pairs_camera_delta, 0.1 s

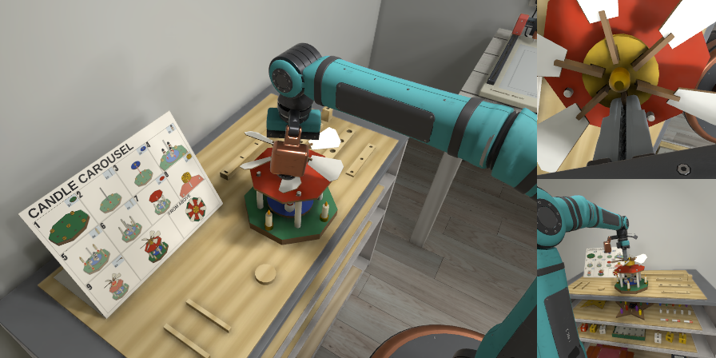R 52 -51 937, 0 69 73, 100 5 -4, 3. Base. Camera 834, 0 -72 -70

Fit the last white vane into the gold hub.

position x=+1 y=+5 z=+5 rotation rx=+0.1 ry=-0.4 rz=-0.9 grip=-3 | base forward=+0 left=+0 turn_left=+0.0
